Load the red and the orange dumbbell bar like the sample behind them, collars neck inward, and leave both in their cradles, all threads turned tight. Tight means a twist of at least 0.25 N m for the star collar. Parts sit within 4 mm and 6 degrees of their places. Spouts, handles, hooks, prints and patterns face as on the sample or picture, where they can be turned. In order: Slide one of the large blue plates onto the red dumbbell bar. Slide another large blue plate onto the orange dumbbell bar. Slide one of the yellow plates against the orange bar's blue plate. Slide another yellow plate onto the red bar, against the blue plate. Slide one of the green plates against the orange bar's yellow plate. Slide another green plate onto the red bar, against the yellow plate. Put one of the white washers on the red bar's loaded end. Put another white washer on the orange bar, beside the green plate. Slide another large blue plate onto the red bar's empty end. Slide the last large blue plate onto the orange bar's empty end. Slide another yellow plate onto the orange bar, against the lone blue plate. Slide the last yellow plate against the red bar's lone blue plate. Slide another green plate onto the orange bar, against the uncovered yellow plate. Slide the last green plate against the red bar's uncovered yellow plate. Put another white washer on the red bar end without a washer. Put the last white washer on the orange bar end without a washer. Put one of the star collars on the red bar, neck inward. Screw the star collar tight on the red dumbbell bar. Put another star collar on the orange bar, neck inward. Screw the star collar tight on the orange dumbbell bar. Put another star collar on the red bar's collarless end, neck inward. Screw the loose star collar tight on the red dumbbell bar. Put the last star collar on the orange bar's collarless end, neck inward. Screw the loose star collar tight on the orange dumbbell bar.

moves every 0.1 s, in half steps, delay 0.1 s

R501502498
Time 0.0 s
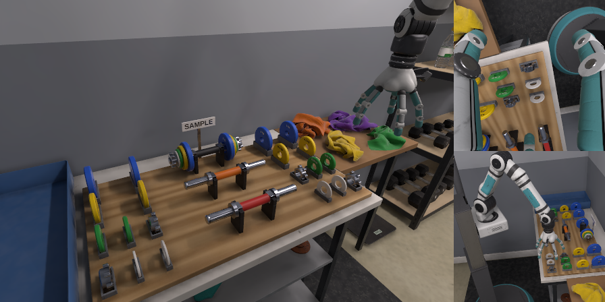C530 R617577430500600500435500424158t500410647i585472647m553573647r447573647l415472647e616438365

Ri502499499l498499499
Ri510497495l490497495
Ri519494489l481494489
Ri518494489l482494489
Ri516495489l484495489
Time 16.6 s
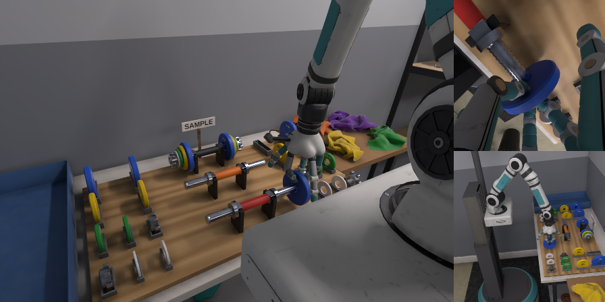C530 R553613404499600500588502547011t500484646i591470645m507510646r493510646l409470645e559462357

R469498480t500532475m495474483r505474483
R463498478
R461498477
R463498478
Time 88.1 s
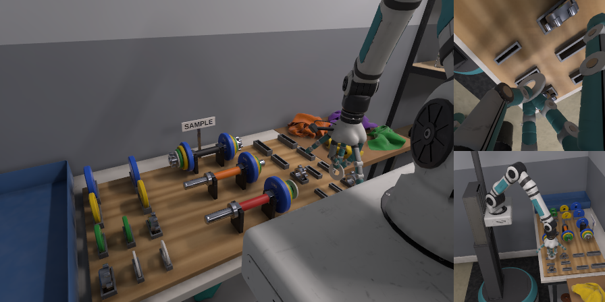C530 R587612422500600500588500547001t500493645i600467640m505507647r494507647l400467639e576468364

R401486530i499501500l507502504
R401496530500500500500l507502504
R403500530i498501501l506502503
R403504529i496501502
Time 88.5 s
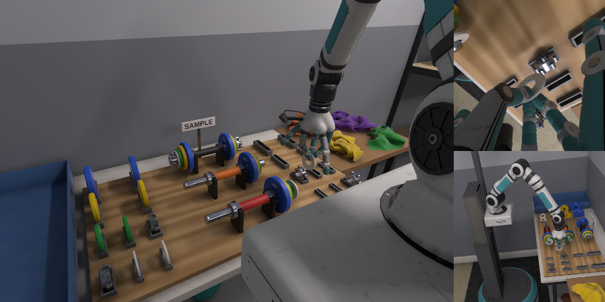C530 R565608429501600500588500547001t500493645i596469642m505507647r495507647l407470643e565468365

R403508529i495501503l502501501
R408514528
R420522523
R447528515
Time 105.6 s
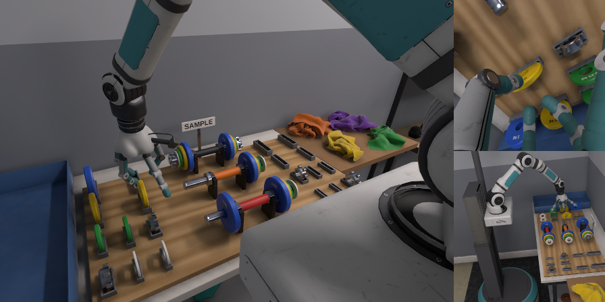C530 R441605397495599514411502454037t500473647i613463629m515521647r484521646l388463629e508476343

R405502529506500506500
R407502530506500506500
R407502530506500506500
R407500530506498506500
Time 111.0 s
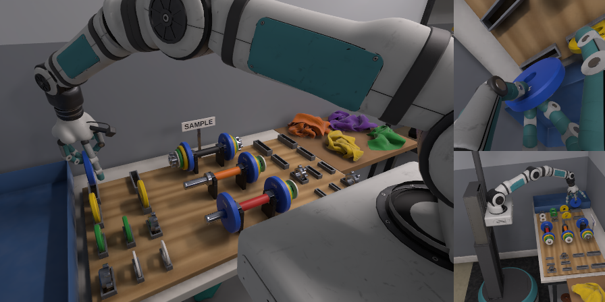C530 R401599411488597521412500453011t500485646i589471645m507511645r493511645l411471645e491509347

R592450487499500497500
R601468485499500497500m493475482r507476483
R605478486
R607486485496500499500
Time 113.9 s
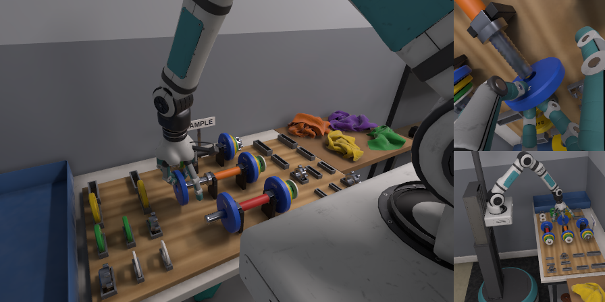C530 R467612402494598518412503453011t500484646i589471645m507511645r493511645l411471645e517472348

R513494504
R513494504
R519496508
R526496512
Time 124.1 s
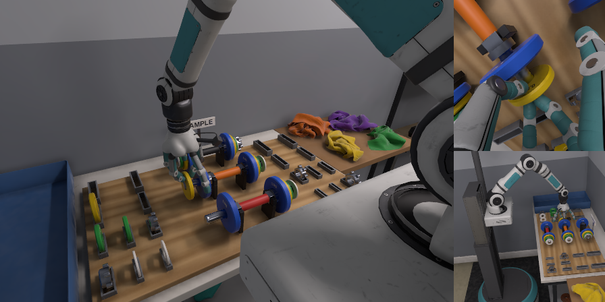C530 R472612405503600502412503453016t500483646i589471645m509513645r491513645l410471644e517476353

R499500496512500474500t500482500i516495490m508510501r492511501
R497500495516500469500t500482500i512496491m507509501r494508501l488496491
R497498497518500470500t500486500i508497493l491497492
R499496497518500470500i507498494l493498494
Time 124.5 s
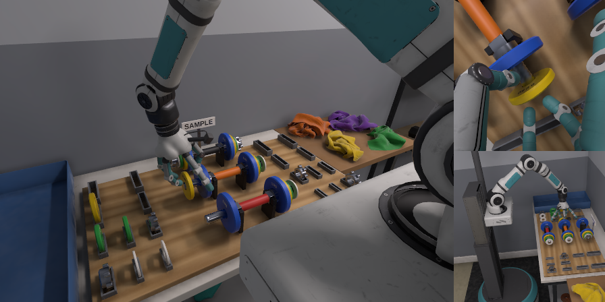C530 R471612405521597511414524455047t500465645i607465634m517524646r483524646l394465635e512479351

R499496497518500470500t500497501
R499496497518500470500t500500501l498499498
R499496497516500469500t500506501
R497496497516500469500t500508501l499500499
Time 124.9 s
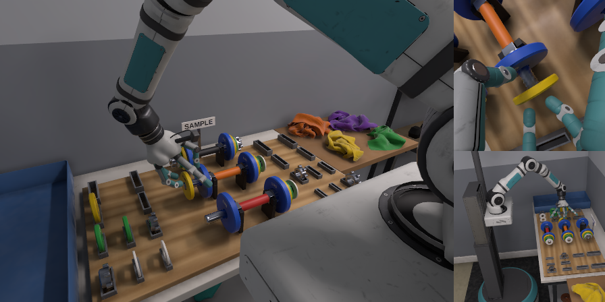C530 R471610405543587523423549459053t500460646i613463629m518526647r482525647l388464630e504485348

R499498497515500471500
R510500503510500482500
R522500509
R533500514
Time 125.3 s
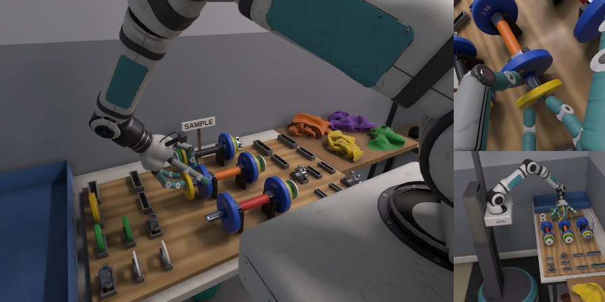C530 R472609405557576530432564464048t500468647i613463629m518526647r482525647l387464629e498492346

R537500516
R538502518m501499500
R536502518
R527502513
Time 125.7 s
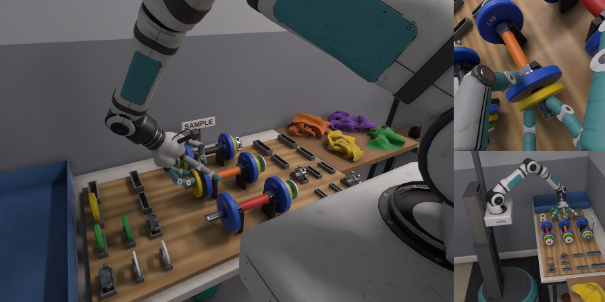C530 R479609409557577530432564464049t500468647i613463629m519527647r481526647l387464629e501490348

R520502508m500499500
R513502504
Rm500497499
Rm500496499r499496499
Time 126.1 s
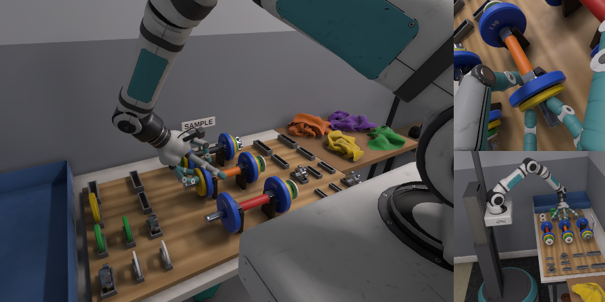C530 R481609410556577530432564464051t500468647i613463629m519529647r481529647l387464629e502488349

Rm500495499
Rm501496499
R504498501t500504500m501498500r499498500
R496488499500500500500t500505500
R468486488498500506500t500505500m501498500
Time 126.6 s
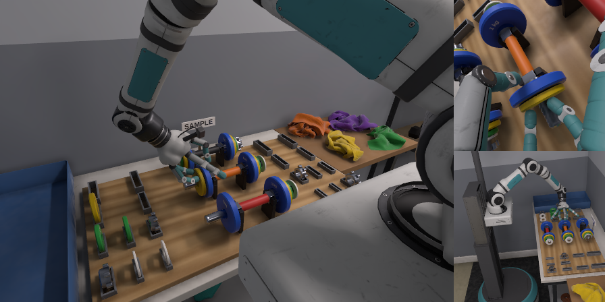C530 R481609410556577529432564464051t500469647i613463629m519529647r481529647l387464629e502488350

R432490475494500513500t500505500
R408496465490500520500t500504498m497496498r503495498l501500501
R400498465488500526500t500514493i497501502m491488494r509487494l504501503
R402498465485500529500t500501500i500500499m498497500r502497500l500499500
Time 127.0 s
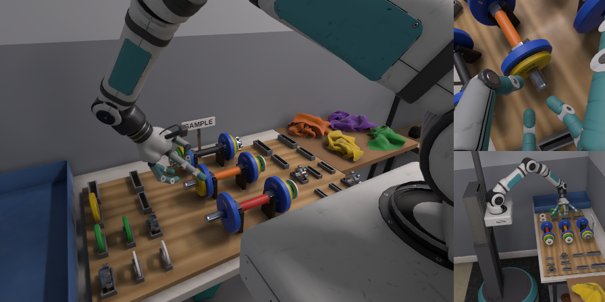C530 R465607405547585525425553461042t500476646i613463629m519526646r481525646l387464629e500488347

R402498465482498530500i501500499m499499501r501499501l499500499
R402500465484500533500m501501503r500501503
R400500465484500533500m499498501r502498501
R400502465482500532500m499499500r501499500
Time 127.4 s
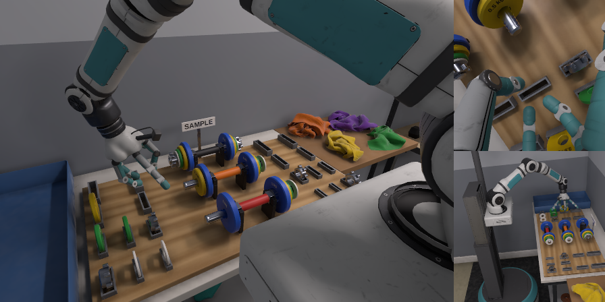C530 R442607397527595514416531456036t500476646i613463629m516522646r484521646l388464629e498490344

R400504465484500531500t500512495i496501503m494492496r506492496l503501502
R404510466485500527500t500500501i499500500m499499500r500499500l500499500
R410514468488500524500t500503499i499500501m498497499r502497499l500500501
R430520476492500519500t500494503i502499498m501502502r498503502l499499499
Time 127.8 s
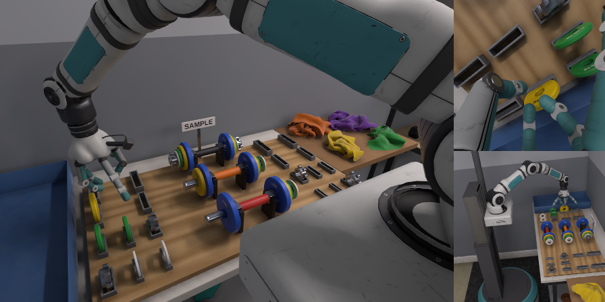C530 R419608389507600503412508454026t500481645i611464630m513518645r487517645l388464630e494496343

R459524485495500511500t500496501
R483520493496500505500l501500500
Rl496499496
Rl496499496
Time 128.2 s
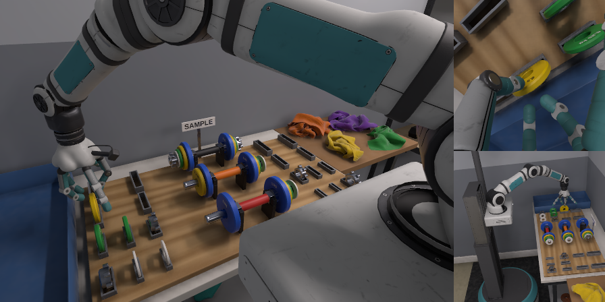C530 R410612387500600500412500453032t500476647i612463629m514519646r486519646l391464633e490504343

hold
Rl497499497
R503508499t500504500m498497500r502497500
R503518499t500505500m497496500r503496500
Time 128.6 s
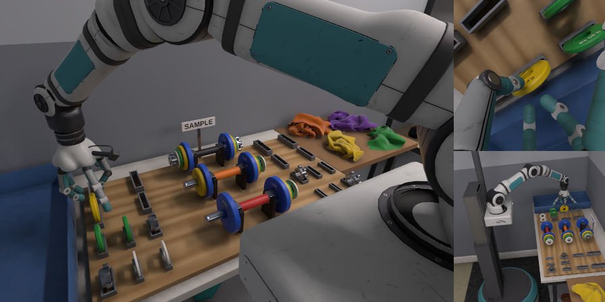C530 R411612387500600500412500453032t500476647i613463629m514519646r486519647l391464632e490504343

R503522499t500505500
R503522499t500505500m497496500r503496500
R503516499t500505500m497496500r503496500
R503510499t500505500m497496500r503496500
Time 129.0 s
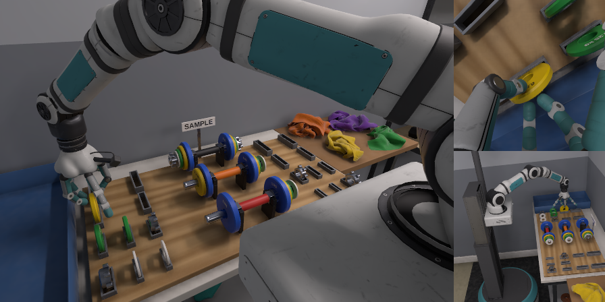C530 R411617387500600500412500453021t500482647i613463629m511515647r489515647l390464632e489506344

Rt500505500m497496500r503496500
Rt500500499m497496500r503495500
Rt500499500m498497500r503495500
Rt500509495i499500501m496494496r504494496l498499498
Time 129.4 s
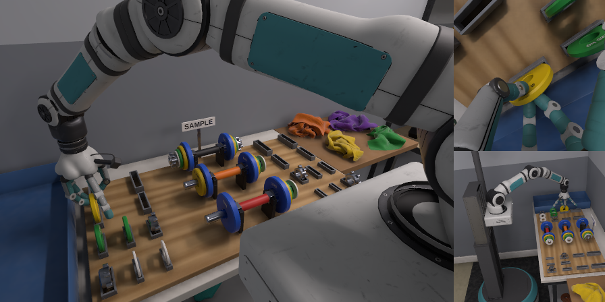C530 R411618387500600500412500453013t500484647i613463629m508511647r492511648l390464632e489507344

Rt500522487i498501502m491487489r509487489l501500500
Rt500531477i496502504m486479481r514480481l503501503
Rt500531477i494502505m486478481r515478480l506502505
Ri494502505r514478481l505502504
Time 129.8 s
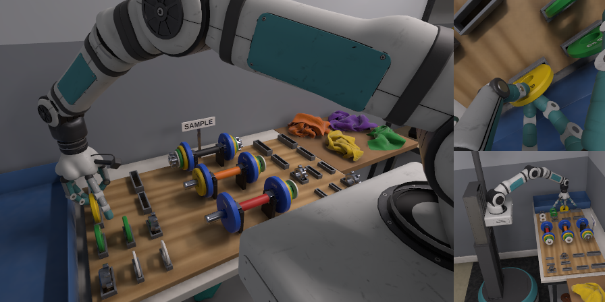C530 R411618387500600500412500453008t500487646i610464631m506510646r494510646l393465635e489507344

Ri494502505l505502504
Rt500529478i494502505l504502503
Ri494502504l504501503
Ri494502504m487477481r513477481l502501501
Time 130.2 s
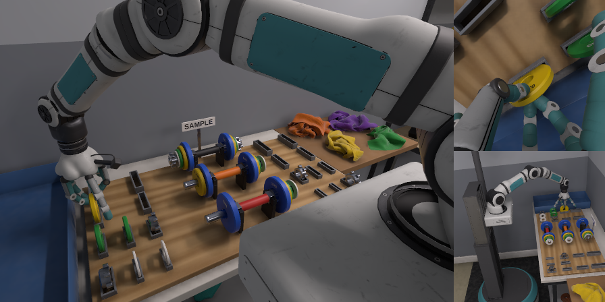C530 R411618386500600500412500453008t500488646i603467637m506510646r494510646l399467639e489507344

R502488501i493502504l502501501
R502474501i493502504l501500500
R504458499i493502504
R509442497i494502503r512477481
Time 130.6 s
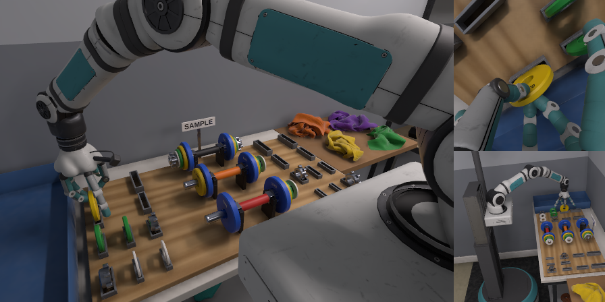C530 R411615387500600500412500453008t500488646i595469642m506510646r494510646l405469643e490506344

R530436492i495502503m488477482
R559436485
R586446481
R597462478
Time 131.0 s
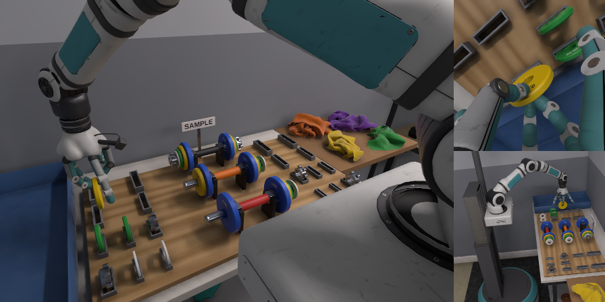C530 R419602384500600500412500453008t500488646i590471645m506510646r494510646l405469643e495491341

R602478475500500500500
R604488474
R606492474
R604496474
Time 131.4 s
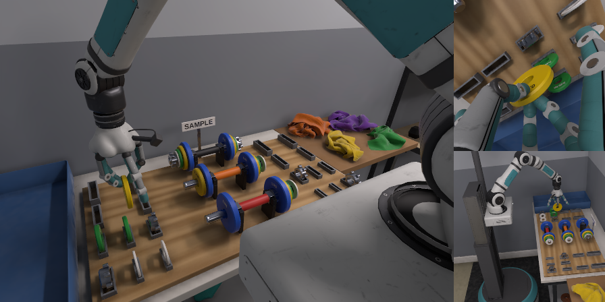C530 R442598379499600500412499453008t500488646i590471645m506510646r494510646l405469643e507473338

R604500474m489476482r511476481
R604504474
R604510474
R604518476
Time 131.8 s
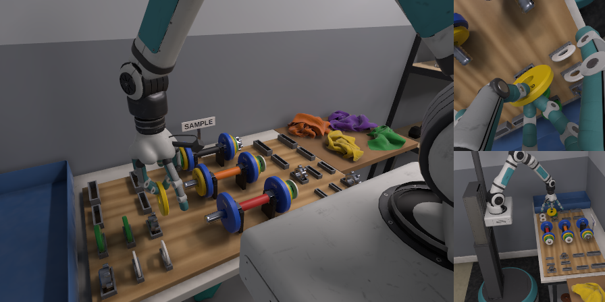C530 R464598373499600500412499453008t500488646i590471645m506510646r494510646l405469643e519462334

R593532478
R579548481
R555550486
R527542494
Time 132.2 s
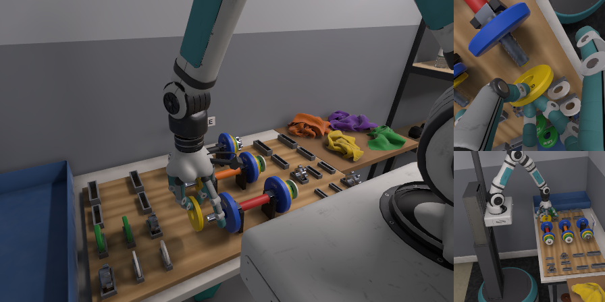C530 R483607368499600500412500453008t500487646i590471645m506510646r494510646l405469643e525459334

R507524498
R503508499m490476482
hold
R503498499
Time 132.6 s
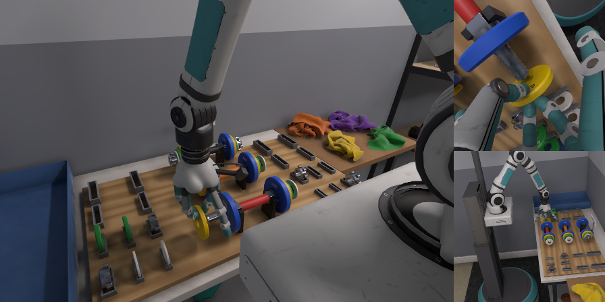C530 R485612368500600500412500453008t500487646i590471645m506510646r494510646l405469643e523461337

hold
R504500499501500498500r510475481
R510500503504500495500
R511500504
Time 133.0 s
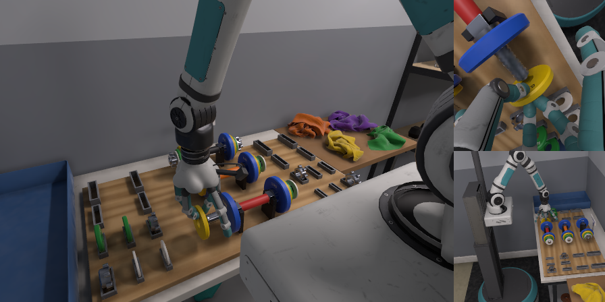C530 R485612368501600501412501453008t500487646i590471645m506510646r494510646l405469643e522461337

R511498504
R513498504
R511498504m491475482
R511498504
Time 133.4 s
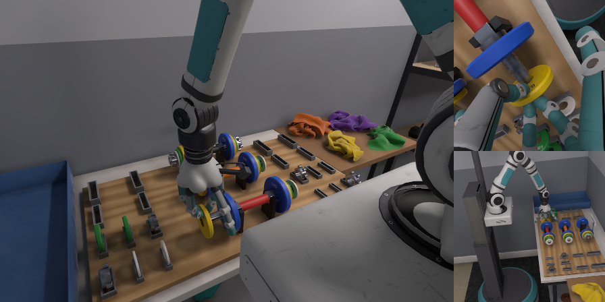C530 R487612369502600502412503453008t500487646i590471645m506510646r494510646l405469643e523461337

R513500504
R513500506
R513498506
R511498504
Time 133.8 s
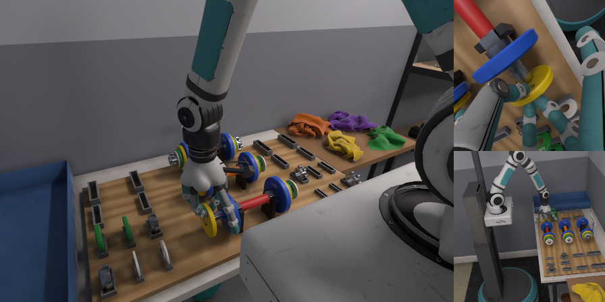C530 R490612370502600502412503453008t500487646i590471645m506510646r494510646l405469643e524461338

Rm492476482r509476481
hold
hold
R500502500t500522485m492483488r508483488l497499498
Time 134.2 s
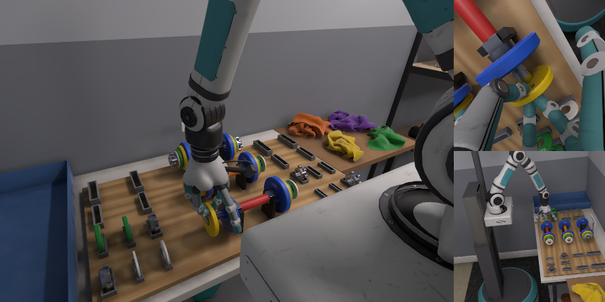C530 R490612370502600502412503453008t500487646i590471645m506509645r494509645l405469643e524461338

Rt500507496m498495497r502495497l499500499
R501502498t500499500m500501500r499500500l499500500
R501502498m501500500r499500500
R501502498m501500500r499500500l498499499
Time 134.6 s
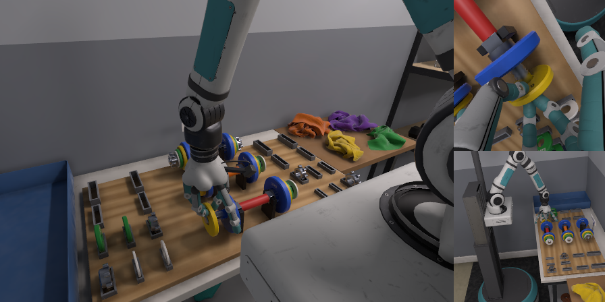C530 R490612370502600502412503453011t500485647i590471645m507511646r493511646l406469644e524461338

Rt500500499m501500499r500501499
Rt500497500i504499498m503503500r498503500l497499498
R503502499501500498500t500493499i511496494m506507500r495507500l492498495
R501500496506500487500t500488499i513495492m508511500r492510500l487496491
R497500495512500474500t500488500i513496492m508511501r492510501l489497492
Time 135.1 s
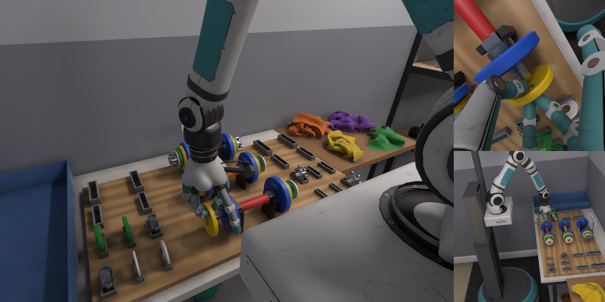C530 R490612370503600502412503453018t500482646i593470643m510513646r491513646l404469642e524461338

R497498497516500469500t500490501i512496491m507510501r492510501l494498495
R498498499518500470500i510497492l494498495
R499498497518500470500i507497494l494498494
R499498496518500470500m501501500l494498494
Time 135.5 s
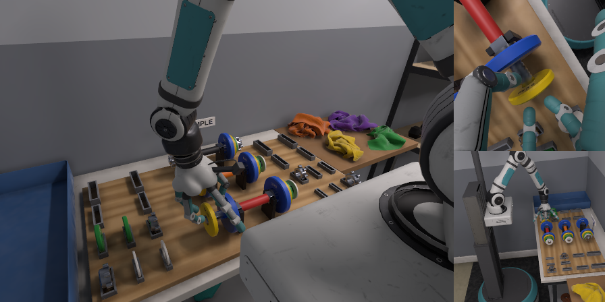C530 R489611370524596512415527455045t500469647i608465633m518525646r482525647l394465635e516464335

R497496497518500470500i502499498
R497496497516500469500i501500499l498499498
R499498497516500469500l498499498
R501498498517500472500i502500498
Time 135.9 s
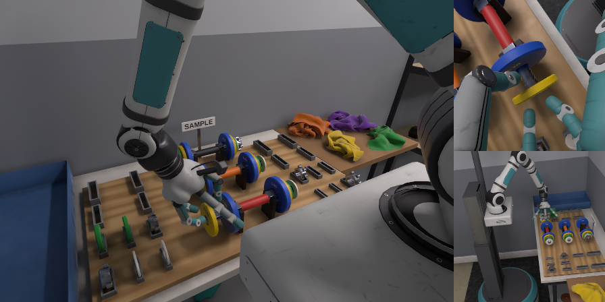C530 R489610370545586524424551460048t500468647i611463631m519526647r481526647l391465633e507470332

R510500503510500482500l496499496
R522500509
R533502516i503499497
R536502518l498499498
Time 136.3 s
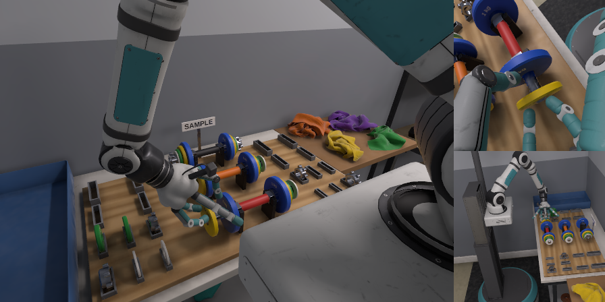C530 R491609371557577530432564464048t500468647i611464631m519526647r481526647l391465633e502475331

R537502516r500499500
R535502515
R527502513r500498500l496499496
R520502508m500499500
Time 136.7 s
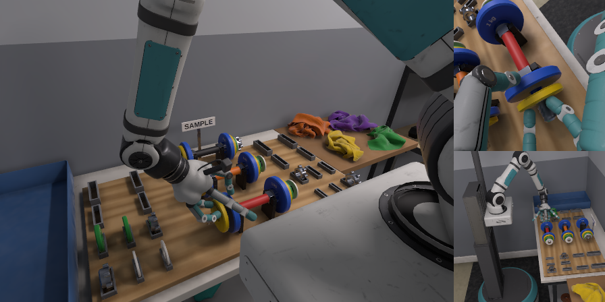C530 R498609375556577530432564464049t500468647i611464631m519527647r481527647l392465633e505473334

R511500504
R510502503m500497500r500497499
Rr500496499
Rm500495500r500495499
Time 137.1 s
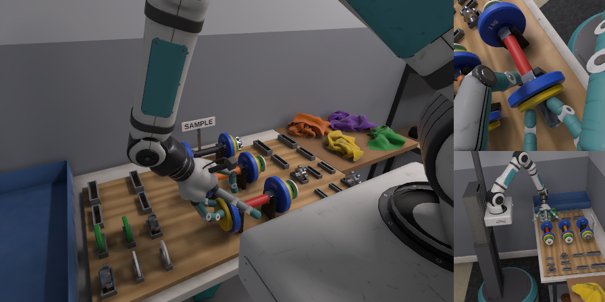C530 R500609376556577530432563464051t500468647i612464630m519529647r481528647l391465633e506472334

R508502500t500502499i501499499m500497499r499497499
R504494501t500506500r499498500
R492486500500500500500m500498499
R461486496498500508500i501500499
R429494493493500515500t500501500m500499500
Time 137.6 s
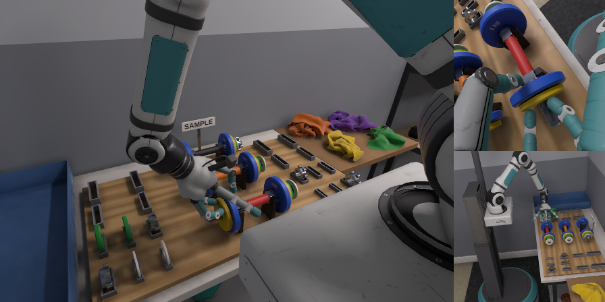C530 R499608376556578529431563464047t500473647i612463630m519528647r481528647l391465633e507471334

R411498489489500522500t500508496i499501501m495493497r505493497l497499497
R405498489485500527500t500502500i501500499m500499500r501498500l496499496
R407498490484500531500t500502500m498497500r503497500
R411500491484500531500m499498501r502498501
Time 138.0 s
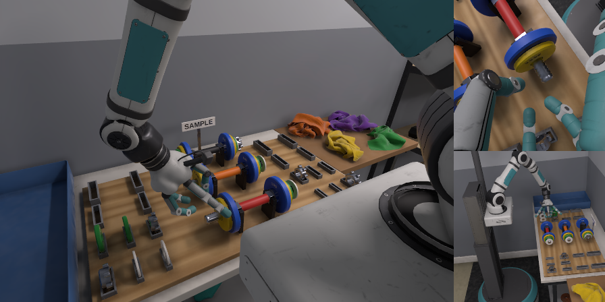C530 R480607374543587523423549459037t500478645i610464632m517524645r483523646l392465633e506471332

R413500492482500532500r503497501
R413502492482500532500m498497500r503496500
R411508491484500531500m498497500
R411516491484500531500r501498499l496498496
